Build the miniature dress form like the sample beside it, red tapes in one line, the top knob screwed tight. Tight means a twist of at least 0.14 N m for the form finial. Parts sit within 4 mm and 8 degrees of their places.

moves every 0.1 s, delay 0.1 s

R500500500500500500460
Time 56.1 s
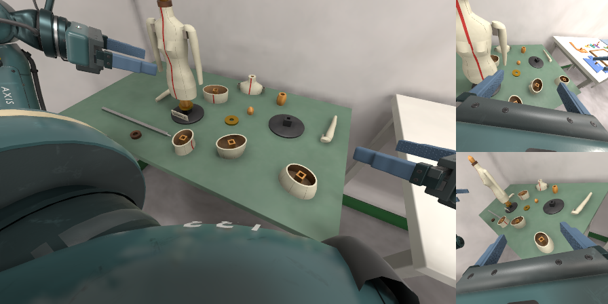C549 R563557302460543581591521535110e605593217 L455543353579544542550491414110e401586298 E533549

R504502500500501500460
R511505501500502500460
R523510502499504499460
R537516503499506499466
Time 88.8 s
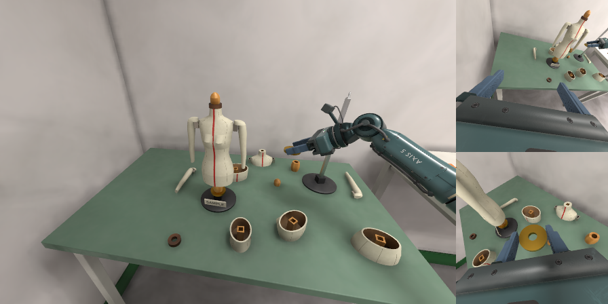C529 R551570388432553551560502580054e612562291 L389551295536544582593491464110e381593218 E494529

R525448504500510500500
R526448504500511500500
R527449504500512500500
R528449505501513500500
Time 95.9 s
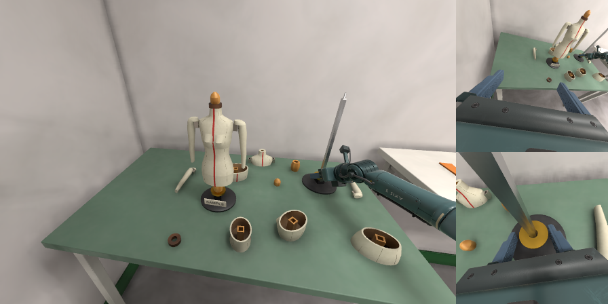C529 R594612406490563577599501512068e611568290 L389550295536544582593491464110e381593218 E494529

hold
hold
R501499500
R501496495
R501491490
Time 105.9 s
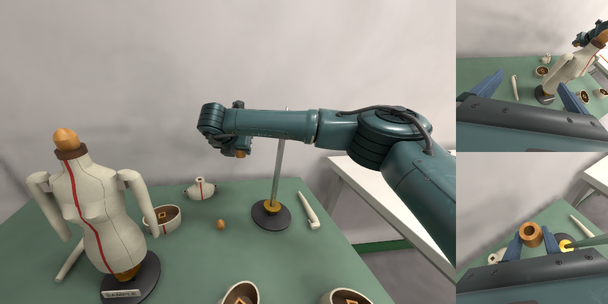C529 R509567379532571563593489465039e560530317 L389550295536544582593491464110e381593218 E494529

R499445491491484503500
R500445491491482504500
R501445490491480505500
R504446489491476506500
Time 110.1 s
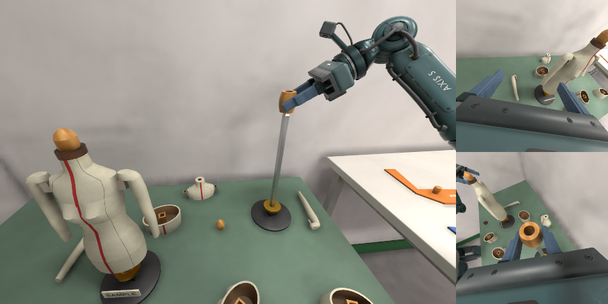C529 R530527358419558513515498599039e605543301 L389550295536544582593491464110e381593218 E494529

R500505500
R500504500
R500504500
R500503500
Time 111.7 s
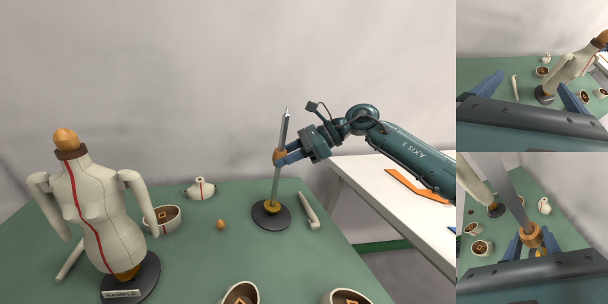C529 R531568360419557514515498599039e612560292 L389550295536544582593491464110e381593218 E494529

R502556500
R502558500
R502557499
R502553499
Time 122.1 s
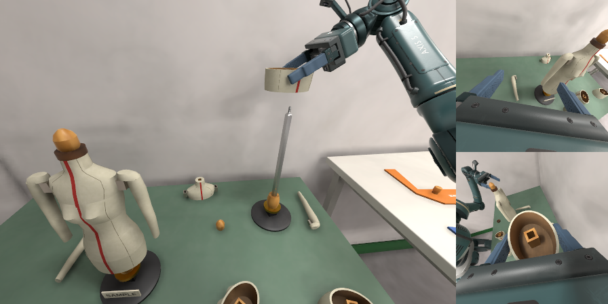C529 R531513361416555497496500600083e589532309 L389550295536544582593491464110e381593218 E494529

R500515500500500499500
R496509500
hold
hold
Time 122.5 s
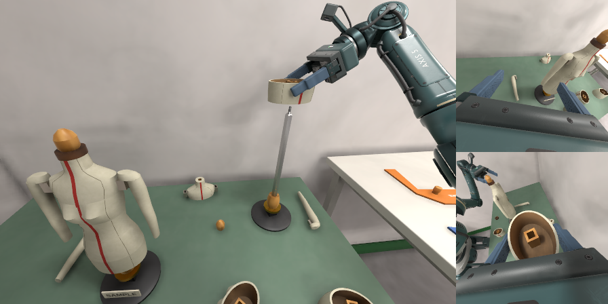C529 R532518362417556497496500600083e593536308 L389550295536544582593491464110e381593218 E494529

hold
R500500499
R500500498
R500501497
R500502496500499500500
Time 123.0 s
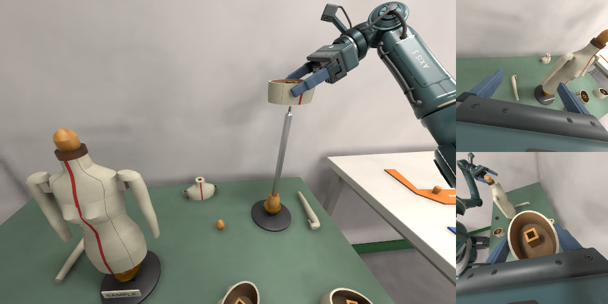C529 R532518361417556497496500600083e593536308 L389550295536544582593491464110e381593218 E494529

R500503495
R501503494501499500500
R501503495
R500503496
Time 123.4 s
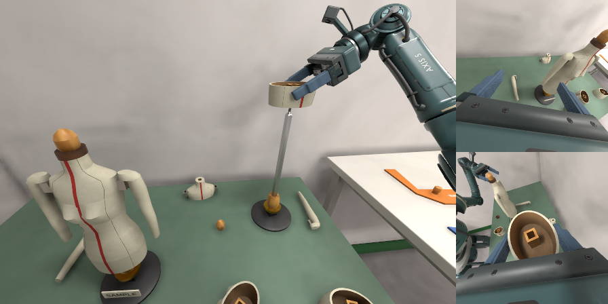C529 R532519359417556496495499600083e595538307 L389550295536544582593491464110e381593218 E494529

R500504498500499500500
R500505499
R500506500
R500506500
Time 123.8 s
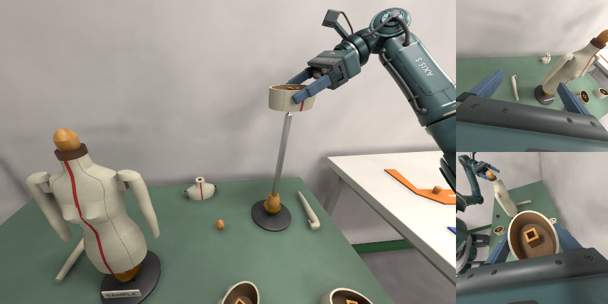C529 R532521358417556496494499600083e596539307 L389550295536544582593491464110e381593218 E494529

R500506500
R500506500
R500506500
R500506500
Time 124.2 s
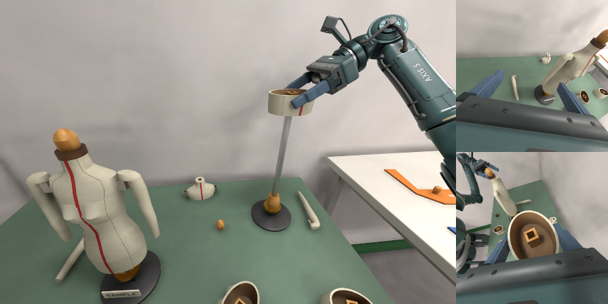C529 R532524358417556496494499600083e597541306 L389550295536544582593491464110e381593218 E494529

R500506500
R500505500
R500504500
R500503499
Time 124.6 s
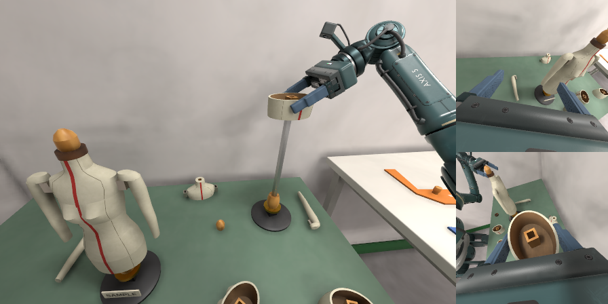C529 R532526358417556496494499600083e598543306 L389550295536544582593491464110e381593218 E494529

R500503500
hold
hold
hold
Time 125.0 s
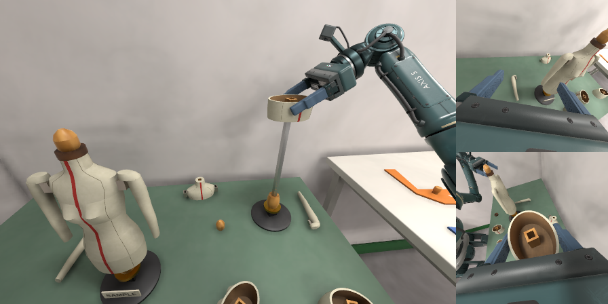C529 R532527358417556496494499600083e598543306 L389550295536544582593491464110e381593218 E494529

hold
hold
R500499499
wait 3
R500508500
R500518500
R500533501
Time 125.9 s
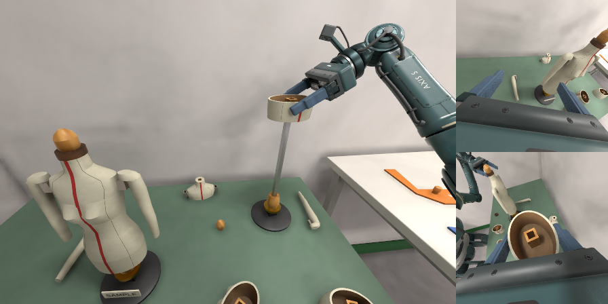C529 R532528358417556496494499600083e599544305 L389550295536544582593491464110e381593218 E494529

R500544501
R501554502
R501560502
R500560502
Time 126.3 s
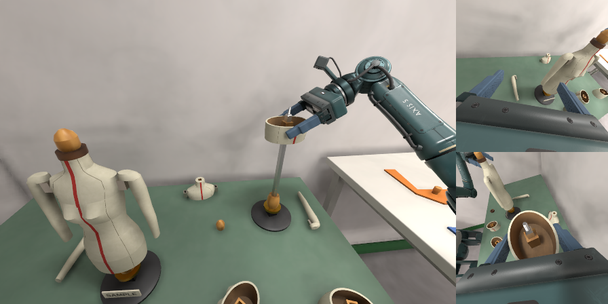C529 R532544359417555496494498600083e603553302 L389550295536544582593491464110e381593218 E494529

R500558501
R500558501499500499500
R500557501
R500555500
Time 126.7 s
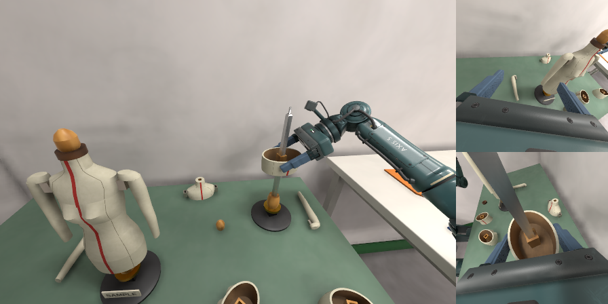C529 R532568360417556496494498600083e605564297 L389550295536544582593491464110e381593218 E494529

R500550500e501515493
R500539500
R500526500
R500512499
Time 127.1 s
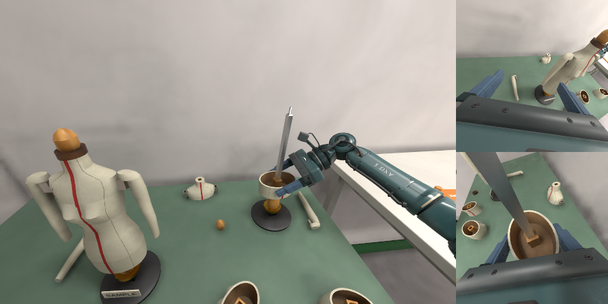C529 R532588361417556497494498600083e606571294 L389550295536544582593491464110e381593218 E494529

R500504499
hold
hold
R500501500498499499500
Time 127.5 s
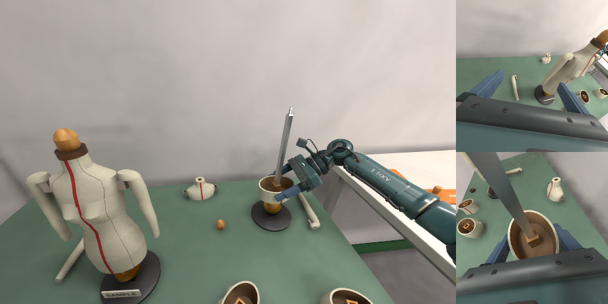C529 R532591361417556497495498600083e606572294 L389550295536544582593491464110e381593218 E494529

R500503501497499498500
R500503501498499498500
R500501501499499498525
R500501500
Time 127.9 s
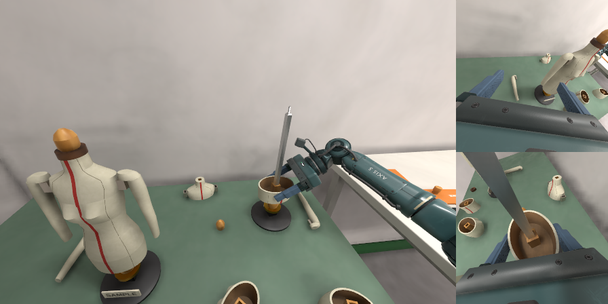C529 R532592361418557495493500600083e605572295 L389550295536544582593491464110e381593218 E494529

hold
hold
hold
hold
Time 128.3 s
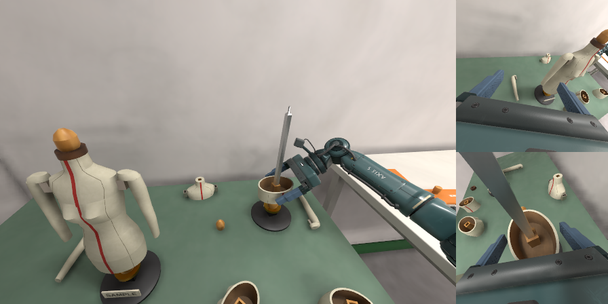C529 R532592361419558494493500600108e604572295 L389550295536544582593491464110e381593218 E494529

R501499501
R506496501
R512491501
R521484502
R528480502500501500500
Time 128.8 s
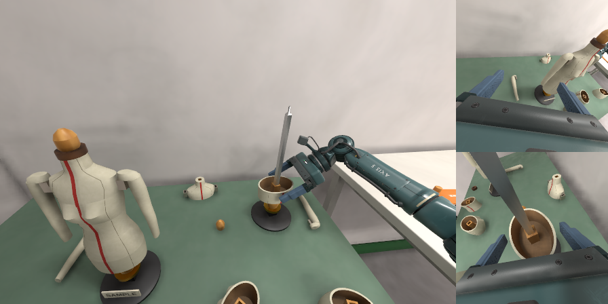C529 R535590362419558494493500600108e605571295 L389550295536544582593491464110e381593218 E494529

R533479500499502501500
R536481496499504501500
R539487487499508501500
R541495477499512500500
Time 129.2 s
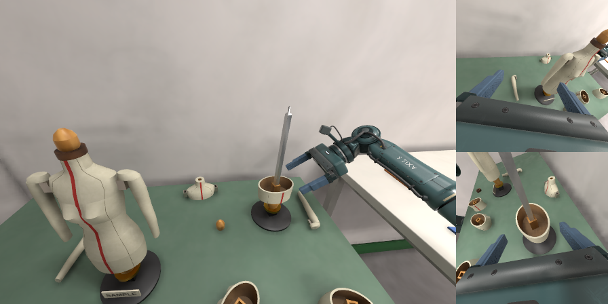C529 R547582361418557496496501600108e610566292 L389550295536544582593491464110e381593218 E494529

R539503470500513499500
R534508468501512497500
R524509475500510497500
R515506484500507498500
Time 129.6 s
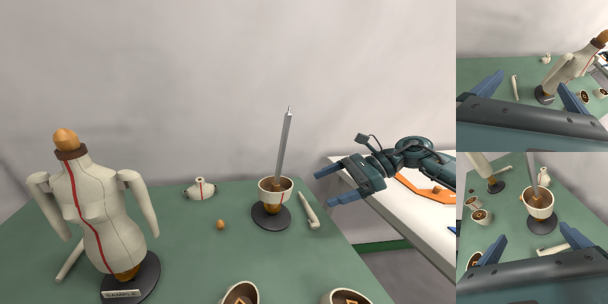C529 R565583349421559512515500599108e625561272 L389550295536544582593491464110e381593218 E494529

R506504492500503499500
R502501497500501499500
hold
hold
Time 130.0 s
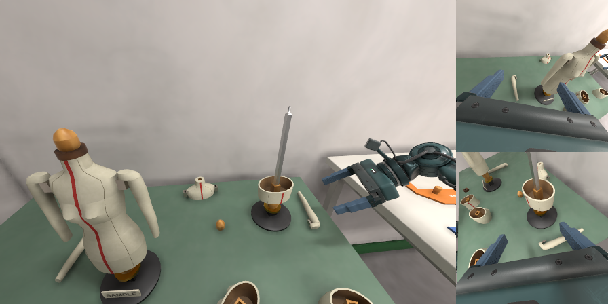C529 R567584346422561516520500598108e629556265 L389550295536544582593491464110e381593218 E494529

B498500500
B491500500
R500500500 B477499500
B461498500
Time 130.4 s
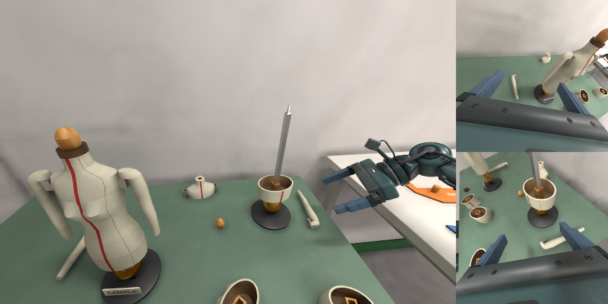C529 R567585346422561516520500598108e629556265 L389550295536545582593491464110e381593218 E494529

B449498500
B443498499
B444498499
B450498500
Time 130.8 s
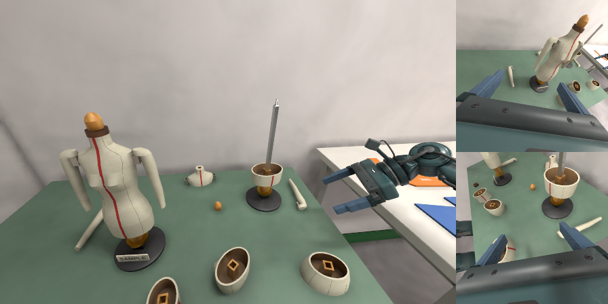C529 R567584346422561516520500598108e628556268 L389550295536544582593491464110e381593221 E494529

B462499500
B478499500
hold
hold
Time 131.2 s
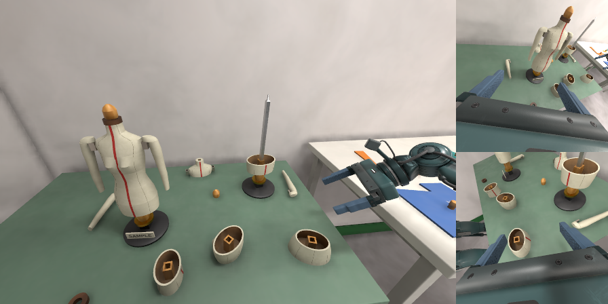C529 R567584346422561516520500598108e629557266 L389550295536544582593492464110e381593219 E494529

hold
hold
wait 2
R500499500 L500499500
R500496500e500496500 L500496500e500496500
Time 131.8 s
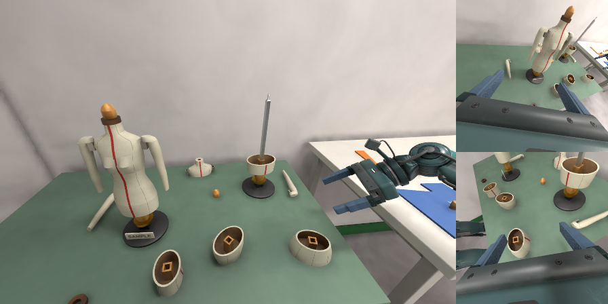C529 R567585346422561516520500598108e629556265 L389550295536544582593491464110e381593218 E494529

R500490500e500490500 L500490500e500490500
R500484500e500484500 L500485500e501484500
R500480500e500480500 L500480500e500480500
R500476500e500478500 L500476500e498476501
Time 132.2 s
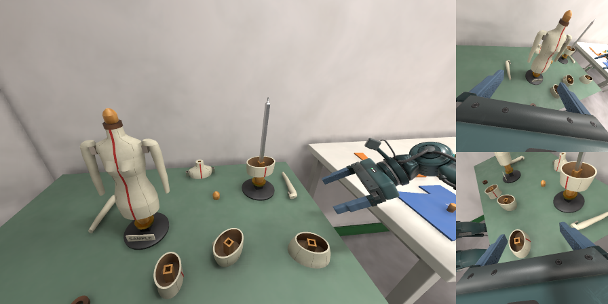C529 R567584346422561516520500598108e629556265 L389550295536544582593491464110e381592218 E494529

R500473500e500477500 L500473500e496474501
R500475500e500478500 L500475500e498476501
R500478500e500478500 L500478500e500478500
R500480500e500479500 L500480500e501480500
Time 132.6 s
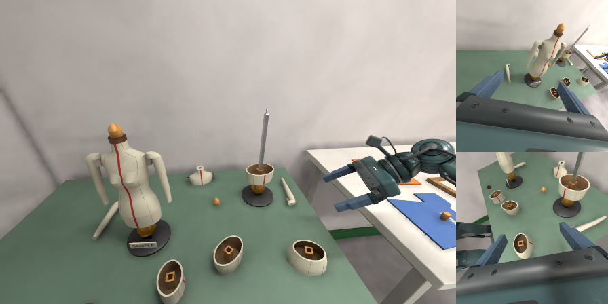C529 R567582346422561516520500598108e629555265 L389548295536544582593492464110e380590218 E494529

R500479500e500479500 L500479500e500479500
R500479500e500479500 L500479500e500479500
R500479500e500479500 L500479500e500479500
R500480500e500479500 L500480500e501480500
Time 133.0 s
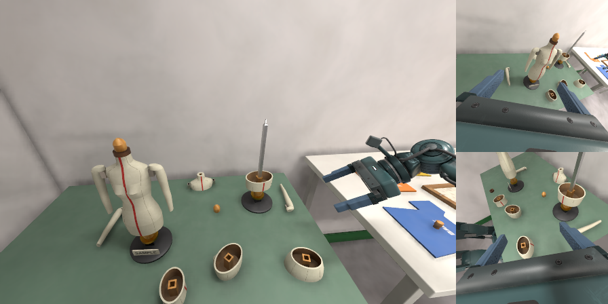C529 R567583346422561516520500598108e629555265 L389548295536544582593491464110e380590218 E494529

R500479500e500479500 L500479500e500479500
R500479500e500479500 L500480500e500480500
R500480500e500480500 L500481500e500481500
R500481500e500481500 L500480500e500480500
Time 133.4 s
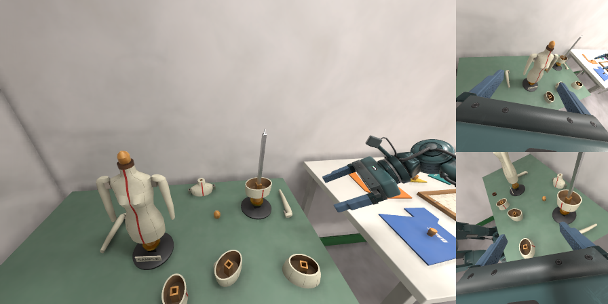C529 R567583346422561516520500598108e629556265 L389548295536544582593491464110e380591218 E494529

R500480500e500480500 L500479500e500479500
R500480500e500479500 L500479500e501479500
R500478500e500478500 L500479500e501479500
R500479500e500478500 L500480500e501479499
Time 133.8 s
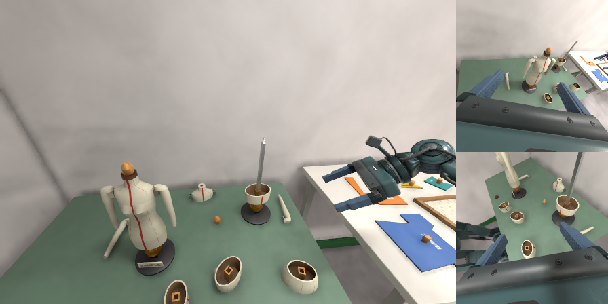C529 R567583346422561516520500598108e629556265 L389548295536544582593491464110e380591218 E494529

R500479500e500478500 L500479500e500479499
R500480500e500479500 L500480500e500480500
R500482500e500481500 L500482500e502482500
R500487500e500483500 L500487500e504486499
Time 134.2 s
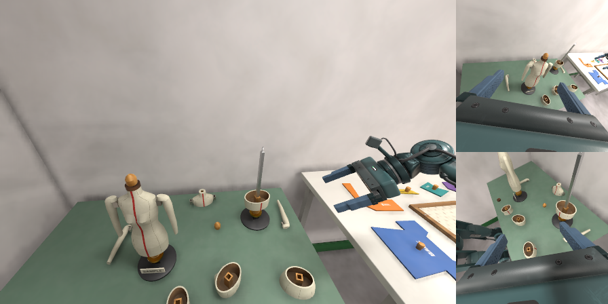C529 R567583346422561516520500598108e629556265 L389549295536544582593491464110e380591218 E494529

R500494500e500489500 L500493500e503492499
hold
hold
hold
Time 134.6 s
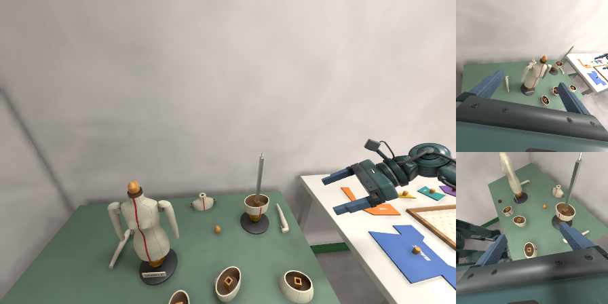C529 R567585346422561516520500598108e629556265 L389551295536544582593491464110e381593218 E494529

hold
R500499500
E493508
E473529
E451553
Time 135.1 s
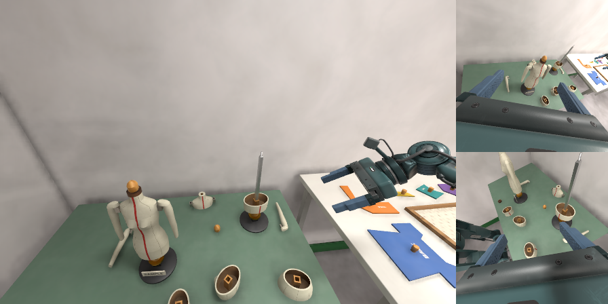C530 R566584347422561515519500598108e628556267 L388550294535544583593491466110e381592216 E493530

E439565
E449554
hold
hold
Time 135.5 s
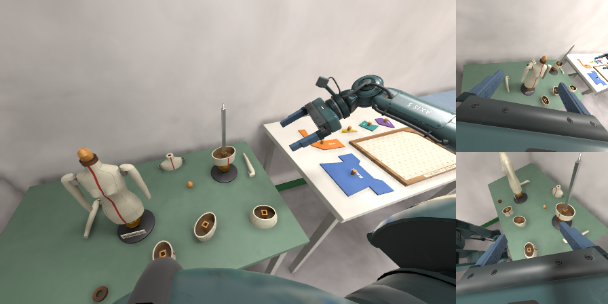C543 R538579361421561498497500600108e617551295 L377545270516544588599491487110e387588193 E481543

hold
hold
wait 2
R500501500
R501506499
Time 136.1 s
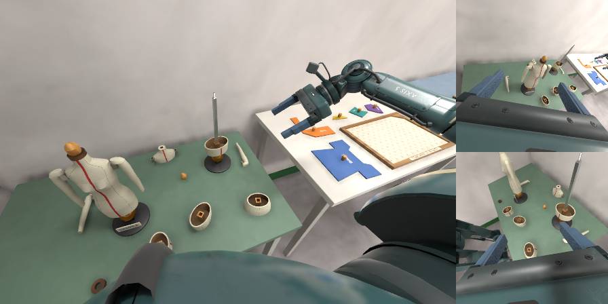C545 R535579362421561495494500600108e615551299 L376545267513544589599491489110e388587190 E479545

R501514498
R502526497500500501500
R503538495500499502500
R505547492
